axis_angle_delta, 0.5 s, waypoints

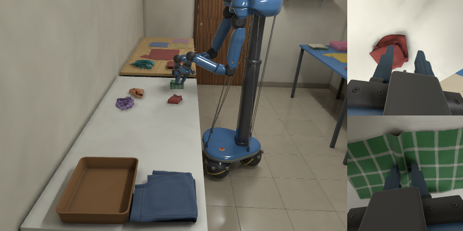R 509 -98 14, 0 0 -100, 4 -100 0, 23. L 486 192 133, 35 -1 -94, -82 -50 -30, 40. Base. Camera 515 2390 950, 1 -89 -45, -100 -2 2

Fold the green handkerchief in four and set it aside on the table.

right position: 0.2 0.0 -0.2; gripper: 1.1
left position: 0.0 0.0 0.0
base: 0.0 0.0 0.0
